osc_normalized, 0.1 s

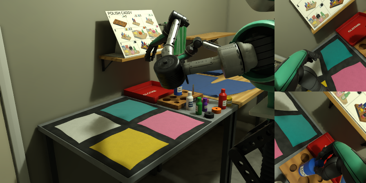R 601 -191 995, 2 0 -100, 94 33 2, 15, tips 15 30 124, 22 60 126, 4 61 125, -12 54 122, -27 56 109. L 522 85 1136, 0 0 -100, -100 0 0, 96, tips 15 12 123, 21 -106 124, 4 -106 125, -12 -107 122, -28 -104 102. Base. Camera -217 1057 1365, 65 -70 -30, -74 -67 -3

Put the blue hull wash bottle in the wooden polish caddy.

[0.059, 0.040, -0.013, 0.000, 0.000, 0.000, 0.99, 0.007, -0.005, 0.000, 0.000, 0.000, 0.000, -0.001, 0.008, 0.003, 0.000, 0.000, 0.000, 0.000, 0.000, 0.000, 0.000, 0.000, 0.000, 0.000, 0.000, 0.000, -1.00, 0.000, 0.000, 0.000, 0.000, 0.000, 0.000, 0.000, 0.000, 0.000, 0.000, 0.000, 0.000, 0.000, 0.000, 0.000, 0.000, 0.000, 0.000]
